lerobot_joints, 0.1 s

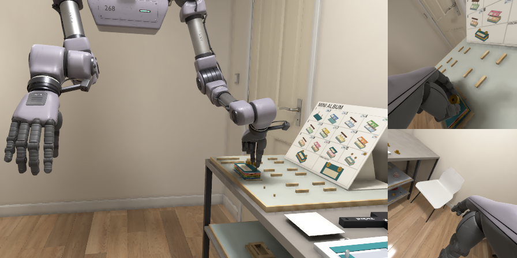R joints 21 -12 73 -14 -58 4, 606 -172 991, 0 0 -100, 100 0 0, 96, tips 15 -12 123, 26 105 124, 5 106 125, -16 106 122, -40 102 103. L joints 2 15 74 4 -112 161, 271 443 875, 0 0 -100, 97 -23 0, 18, tips 15 -31 124, 22 -64 125, 5 -64 125, -12 -42 56, -28 -40 51. Torso joints 749. Base. Camera 1258 -31 1154, -96 23 -15, 23 97 3
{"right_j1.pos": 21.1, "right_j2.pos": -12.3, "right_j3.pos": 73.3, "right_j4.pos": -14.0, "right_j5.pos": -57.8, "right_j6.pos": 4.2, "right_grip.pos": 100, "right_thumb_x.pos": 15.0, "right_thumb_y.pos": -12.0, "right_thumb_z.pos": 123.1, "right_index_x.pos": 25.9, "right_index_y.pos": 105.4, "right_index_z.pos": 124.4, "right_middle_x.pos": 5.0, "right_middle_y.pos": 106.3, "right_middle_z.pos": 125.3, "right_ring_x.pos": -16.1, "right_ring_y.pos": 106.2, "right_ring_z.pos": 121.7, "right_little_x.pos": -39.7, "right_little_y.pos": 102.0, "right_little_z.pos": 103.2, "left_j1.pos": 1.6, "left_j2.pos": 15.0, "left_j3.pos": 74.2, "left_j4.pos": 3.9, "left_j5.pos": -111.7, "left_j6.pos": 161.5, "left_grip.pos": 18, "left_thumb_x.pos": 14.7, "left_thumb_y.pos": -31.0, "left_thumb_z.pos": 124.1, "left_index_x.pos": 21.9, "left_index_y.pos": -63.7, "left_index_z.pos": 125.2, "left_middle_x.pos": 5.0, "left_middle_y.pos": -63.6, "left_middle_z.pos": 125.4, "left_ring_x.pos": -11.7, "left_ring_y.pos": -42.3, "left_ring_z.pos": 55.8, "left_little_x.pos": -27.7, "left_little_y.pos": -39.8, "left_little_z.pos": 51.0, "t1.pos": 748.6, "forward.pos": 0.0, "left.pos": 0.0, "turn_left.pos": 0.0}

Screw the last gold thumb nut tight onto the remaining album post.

{"right_j1.pos": 21.1, "right_j2.pos": -12.3, "right_j3.pos": 73.2, "right_j4.pos": -14.0, "right_j5.pos": -57.7, "right_j6.pos": 4.2, "right_grip.pos": 100, "right_thumb_x.pos": 15.0, "right_thumb_y.pos": -12.0, "right_thumb_z.pos": 123.1, "right_index_x.pos": 25.9, "right_index_y.pos": 105.4, "right_index_z.pos": 124.4, "right_middle_x.pos": 5.0, "right_middle_y.pos": 106.3, "right_middle_z.pos": 125.3, "right_ring_x.pos": -16.1, "right_ring_y.pos": 106.2, "right_ring_z.pos": 121.8, "right_little_x.pos": -39.7, "right_little_y.pos": 102.0, "right_little_z.pos": 103.2, "left_j1.pos": 1.9, "left_j2.pos": 15.0, "left_j3.pos": 73.2, "left_j4.pos": 3.8, "left_j5.pos": -111.0, "left_j6.pos": 161.3, "left_grip.pos": 3, "left_thumb_x.pos": 15.5, "left_thumb_y.pos": -39.1, "left_thumb_z.pos": 122.1, "left_index_x.pos": 22.0, "left_index_y.pos": -60.0, "left_index_z.pos": 124.3, "left_middle_x.pos": 5.0, "left_middle_y.pos": -58.7, "left_middle_z.pos": 123.5, "left_ring_x.pos": -11.6, "left_ring_y.pos": -42.3, "left_ring_z.pos": 55.7, "left_little_x.pos": -27.4, "left_little_y.pos": -39.8, "left_little_z.pos": 50.9, "t1.pos": 748.7, "forward.pos": 0.1, "left.pos": -0.1, "turn_left.pos": 0.0}
